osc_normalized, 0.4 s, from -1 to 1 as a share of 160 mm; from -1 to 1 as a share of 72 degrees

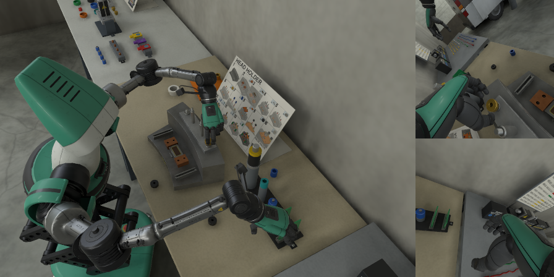R 703 -283 301, 0 1 -100, 100 3 0, 70, tips 15 4 125, 21 89 126, 4 89 125, -13 90 122, -28 92 108. L 521 169 188, 1 -1 -100, -23 97 -1, 42, tips 15 -18 124, 24 -76 126, 6 -76 125, -10 -41 65, -22 -40 58. Base. Camera 552 -735 1168, -3 67 -74, 100 3 -1

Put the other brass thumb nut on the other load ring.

[0.000, 0.000, 0.000, 0.000, 0.000, 0.000, -0.47, 0.000, 0.000, 0.000, 0.000, 0.000, 0.000, 0.000, 0.000, 0.000, 0.000, 0.000, 0.000, 0.000, 0.000, 0.000, 0.225, 0.280, 0.048, 0.000, 0.000, 0.000, 0.12, 0.000, 0.000, 0.000, 0.000, 0.000, 0.000, 0.000, 0.000, 0.000, 0.000, 0.000, 0.009, 0.001, 0.004, 0.006, 0.000, 0.000, 0.000]
